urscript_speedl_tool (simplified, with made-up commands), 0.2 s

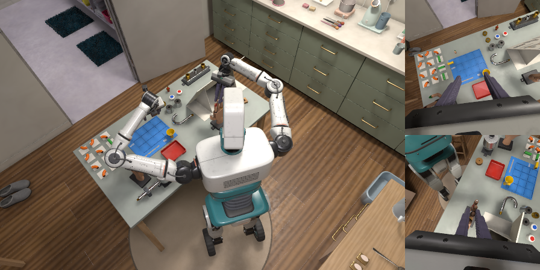R 4 1286 1106, -22 91 -34, -84 0 54, 17. L -359 1184 934, -22 91 36, 86 0 50, 69. Base. Camera 1526, -6 83 55, 100 7 0

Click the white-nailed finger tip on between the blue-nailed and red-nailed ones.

right: speedl(in_tool([-0.007, -0.002, 0.019, 0.00, 0.00, 0.00]), a=5)
right: rq_move(255)
left: speedl(in_tool([0.000, 0.000, 0.000, 0.00, 0.00, 0.00]), a=5)
left: rq_move(118)
set_base([0.000, 0.000, 0.00])
